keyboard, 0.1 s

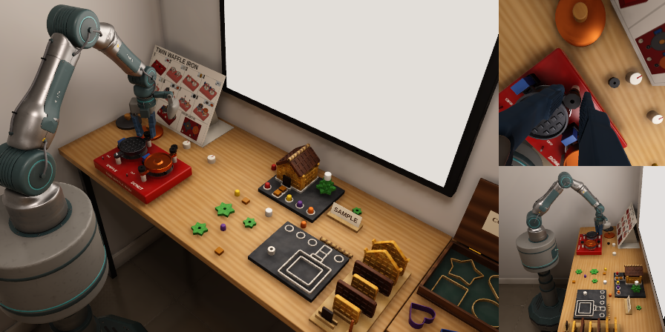R -372 1037 1463, 0 100 0, 100 0 -5, 31. Base. Camera 1139, 0 63 77, 100 0 0

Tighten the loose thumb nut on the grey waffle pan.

> w2 q6 z9
